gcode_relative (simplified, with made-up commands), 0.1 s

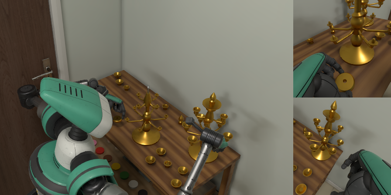R 517 -270 309, -9 24 -97, 92 40 1, 38, tips 15 11 125, 15 83 125, 6 44 74, -10 40 66, -21 39 60. L 378 312 66, -10 -48 -87, -98 22 -1, 27, tips 15 -17 124, 16 -74 125, 6 -45 62, -10 -42 56, -22 -42 51. Base. Camera -166 -1066 1336, 36 71 -61, 90 -44 4

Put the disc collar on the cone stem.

T1 G91 G1 X0.0 Y0.0 Z0.0 A0.0 B0.0 C0.0 S37.4
T2 G91 G1 X3.7 Y2.9 Z21.5 A-0.4 B0.1 C1.3 S11.7
